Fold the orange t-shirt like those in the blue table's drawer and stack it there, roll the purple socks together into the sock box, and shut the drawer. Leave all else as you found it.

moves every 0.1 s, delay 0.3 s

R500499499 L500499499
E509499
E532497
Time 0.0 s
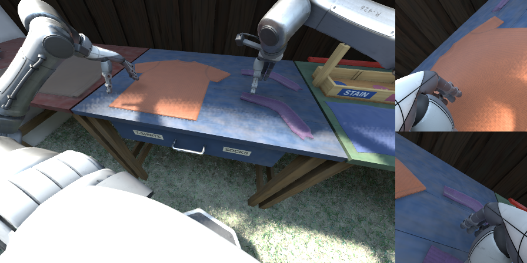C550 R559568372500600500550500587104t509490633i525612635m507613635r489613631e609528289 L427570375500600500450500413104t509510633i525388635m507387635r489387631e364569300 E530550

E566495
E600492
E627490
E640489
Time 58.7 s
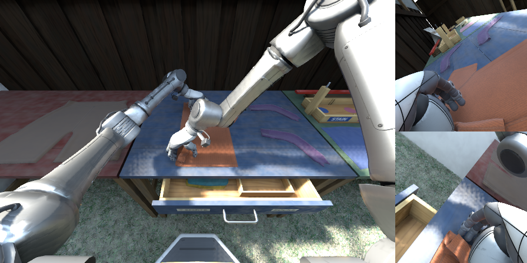C545 R488617331513599500401513501070t512508634i525594636m507594635r489594631e565500324 L506617410517598501402517490063t512489634i525410635m507410635r489409631e435579331 E500545

R512499499 L511499498
R512500499 L511499498
R511500499 L511499499
R507499499 L507499499
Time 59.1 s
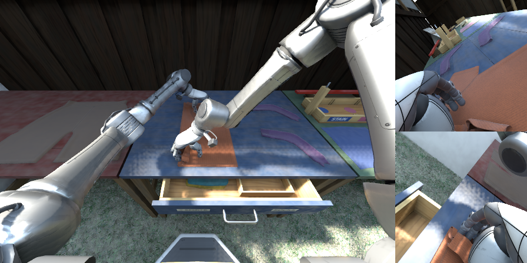C545 R493617331513599500401513501070t512508634i525594636m507594635r489594631e569500323 L510617410517598502402517490063t512489634i525410635m507410635r489409631e439578332 E500545

R503499499
hold
hold
hold
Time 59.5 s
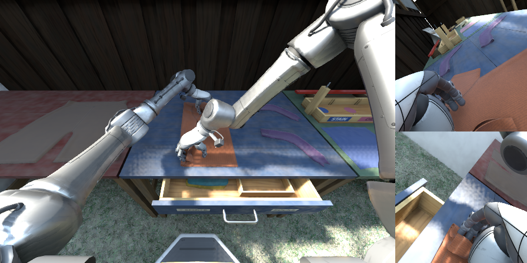C545 R497618331513599500401513501070t512508634i525594636m507594635r489594631e573500323 L515617410517598501402517490063t512489634i525410635m507410635r489409631e442578332 E500545

hold
L501498499
hold
R501499500 L501499499
hold
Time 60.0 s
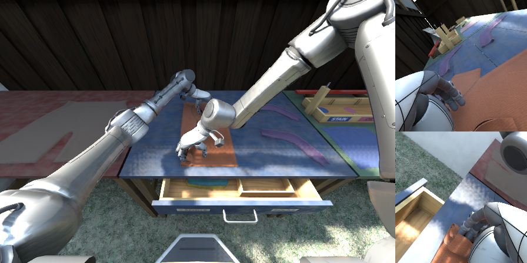C545 R498617331513599500401513501070t512508634i525594636m507594635r489594631e573500323 L515617410517598502402517490063t512489634i525410635m507410635r489409631e442578332 E500545

R500499499 L500499499
hold
hold
Rt500502500r500499500 L500499498
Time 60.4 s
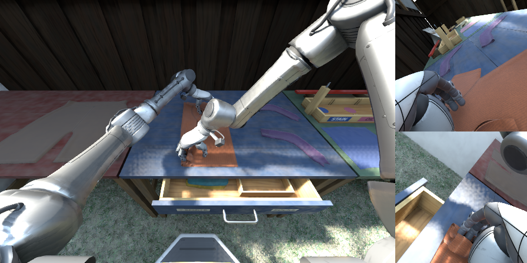C545 R498617331513599500401513501070t512508634i525594636m507594635r489594631e573500323 L516617410517598502402517490063t512489634i525410635m507410635r489409631e443577332 E500545

R499499499t500503500i500497500m500497500r500497500 L504499498
R498499499t501509500m500498500r500495500 L508499499
R497499499t500502500i500499500m500499500r500499500 L510499499
R497500499t501504500i500498500m500497500r500497500 L510499499
R497500499t500503500i500495500m500495500r500495500 L510499499
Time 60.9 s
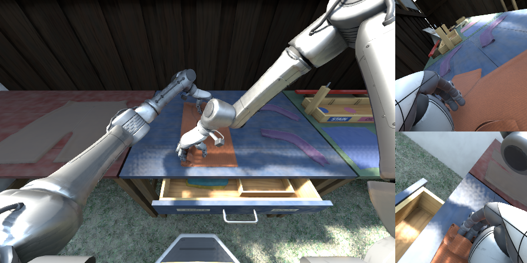C545 R498617331513599500401513501067t512510634i525592636m507593635r489592631e573500323 L517617410517598502402517490063t512489634i525410635m507410635r489409631e444577332 E500545

R497499499t501504500 L510499499
R497499499t501504501i500495500m500495500r500495500 L510499498
Rt501504501i500495500m500495500r500495500 L510499498
R497499499i500495500m500495500r500495500 L510499499
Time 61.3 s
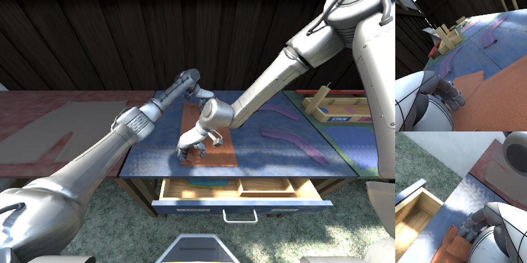C545 R496617331513599500401513501057t513515634i525588636m506589635r489587631e572500323 L521617411517598501402517490063t512489634i525410635m507410635r489409631e448575332 E500545

R497499499t501504500i500495500m500495500r500495500 L510499499
R497499499t501504500i500495500m500495500r500496500 L510499499
R497499499t501505500i500495500m500495500r500495500 L509499498
R497499499t501504500i500495500m500495500r500496500 L510499498
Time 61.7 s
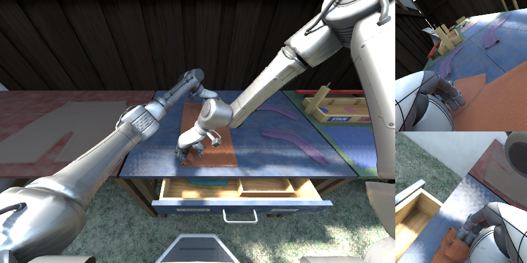C545 R495617331513599500401513501047t513520635i525583636m506583635r489582631e571500323 L525617411517598501402517490063t512489634i525410635m507410635r489409631e452574333 E500545

R497499499t501505500i500494500m500495500r500495500 L509498498t500498500i500502500m500502500r500502500
Rt501505500i500495500m500495500r500496500 L505492495500500502500t501494500i500505500m500505500r500505500
R498500499t501508498i500495499m500498499r500495500 L500485492500500503500
R497500499t502521494i499488497m500494498r500494500 L498481491500500504500i500505500m500505500r500505500e491494502
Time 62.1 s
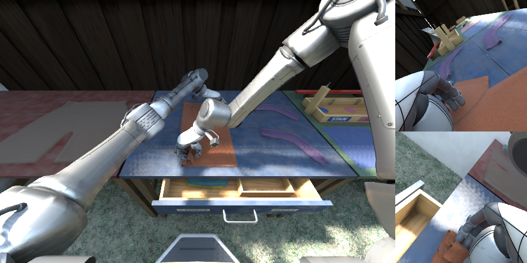C545 R494617331513599500401513501037t514524634i525577636m506577635r489577631e570500323 L529618411517598501402517490063t512489634i525410635m507410635r489409631e457572332 E500545

R496499499t500501500i500497500m500498500r500498500 L497481491500500504500t500497500i500502500m500501500r500505500
R497499499t500498502i500498501m500497501r500497500 L497481491500500504500t501488498i500507499m500503499r500506500
R497499499t499494503i501500501m500497501r500496500 L497481491499500504500t500498500i500502500m500503500r500502500
R497499499t500501501i500496500m500496500 L491483488499500503500t500498500i500504500m500505500r500504500
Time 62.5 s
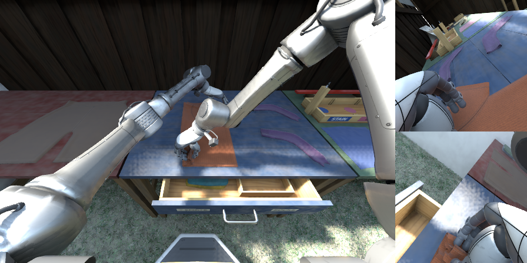C545 R493617331513599500401513501021t516534633i524569635m506573634r489571631e569500323 L530613409514599501401514490053t513483634i525415635m507415635r489414631e456570333 E500545

R497499499t501504500i500495500m500495500r500495500 L484485484499500502500t500501501i500502501
R497499499t501505500m500495500r500496500 L478487482500500502500t500495499i500503500m499500500
R496499499t501504500i500496500m500496500r500495500 L477488482500500502500t501485497i500507499m500502499
R497499499t501504500i500495500m500495500r500495500 L478488482499500502500t500498500i500502500m500501500
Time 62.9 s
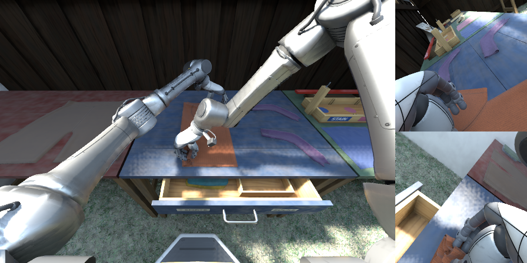C545 R492617331513599500401513501017t516534634i525566635m506568635r489566631e568500323 L528606406508600501401508490044t514478634i525419635m507418635r489418631e451569334 E500545

R498499499t501504500i500495500m500495500r500495500 L479487482499500503500t499504501i500499500
R499499499t501504500i500495500m500495500r500495500 L479487482499501503500
Rt501505500i500494500m500495500r500495500 L481488483499501502500
Rt501505500i500494500m500495500r500495500 L488492489
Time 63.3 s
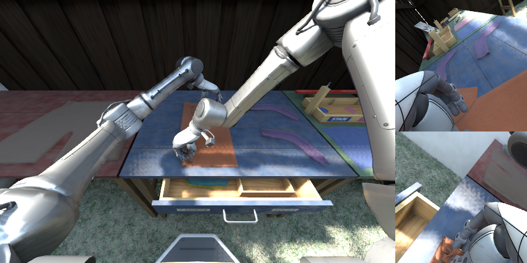C545 R491617331513599500401513501006t517539634i525560636m506562635r489560631e567500323 L518600398505600501401505490032t515471633i525424635m507421635r489421631e438572333 E500545

Rt501506500i500493499m500495500r500495500 L495497496499500501500
Rt501508499m500494499
Rt502514496i498491497m500496498
Rt504531487i495483493m499490495
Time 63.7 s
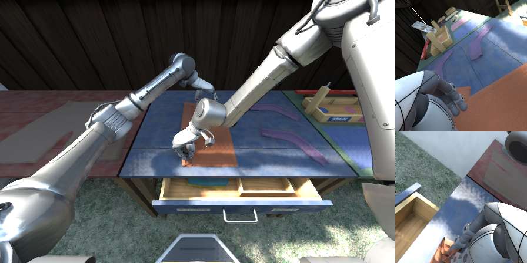C545 R491617331513599500401513501000t517541635i525556636m506557636r489554632e567500324 L512596393502600501400502490039t514477634i525422635m507421635r489421631e429573332 E500545

Rt506545476i492475487m499486492
Rt507546474i492474486m499485492
Rt507546474
Rt506545475
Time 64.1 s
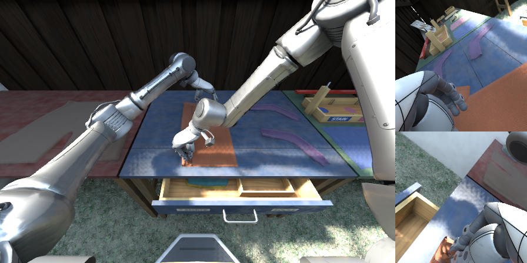C545 R491617331513599500401513501000t517542636i526555636m506555636r489551631e567500323 L512597393501600500400501490039t514477634i525422635m507421635r489421631e429573332 E500545

Rt506544475
R499497499t506544475
R498492499500500502500t506544475
R497488499500500503500t506544475
R497487499500500503500t506544475
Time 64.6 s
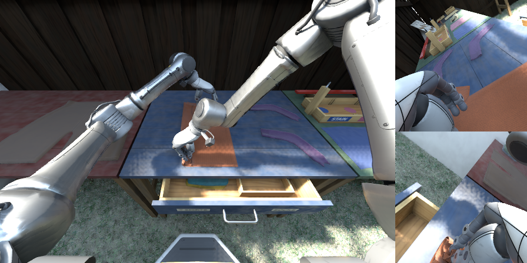C545 R491617331513599500401513501000t517543635i526555636m503554635r489551631e567500323 L512597393501600500400501490039t514477634i525422635m507421635r489421631e430573332 E500545

R497487499500500503500t506544475
R497487500500500503500t506544475
R495488500500500503500t506544475
R493489499500500503500t506544475
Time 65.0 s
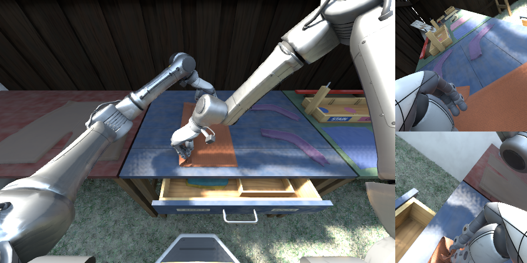C545 R489613331510599500401510501000t517544635i526555636m503554635r489551631e569499322 L512597393501600500400501490039t514477634i525422635m507421635r489421631e429573332 E500545

R491490498500500503500t506544475
R491491499500500503500t506544475
R490491499t506544475
R491490499500500502500t506544475
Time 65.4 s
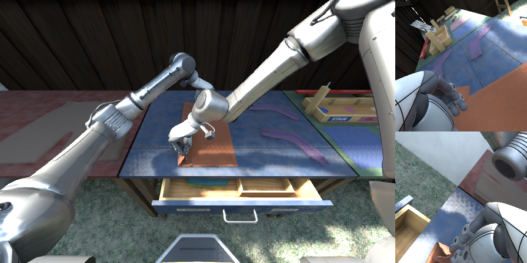C545 R487608331506600500400506501000t517544635i526555636m503554635r489551631e572498322 L512597393501600500400501490039t514477634i525422635m507421635r489421631e429573332 E500545

R490490499501500503500t506544475
R491490499501500503500t506544475
R491492499500500502500t506544475
R490494499t506544475
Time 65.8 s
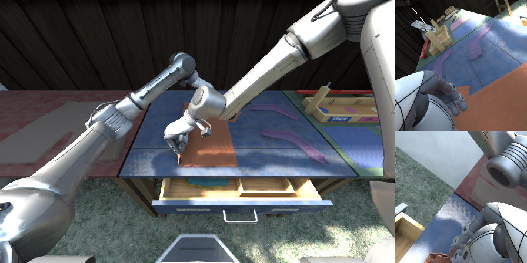C545 R483605331503600500400503501000t517544635i526555636m503553635r489551631e571497321 L512597393501600500400501490039t514477634i525422635m507421635r489421631e430573332 E500545

R490496499t506544475
R490497499t506544475
R490497498t506544475
R490496499t506544475
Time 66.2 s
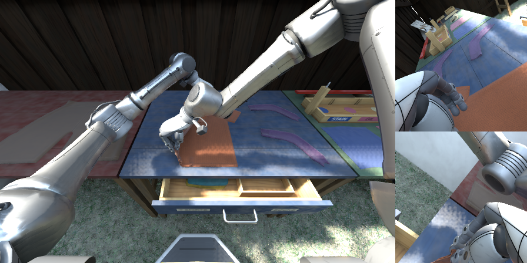C545 R478601331500600500400500501000t517544635i526555636m503553635r489551631e570496321 L512597393501600500400501490039t514477634i525422635m507421635r489421631e429573332 E500545

R492497499t506544475
Rt506544475
Rt506544475
Rt506544475
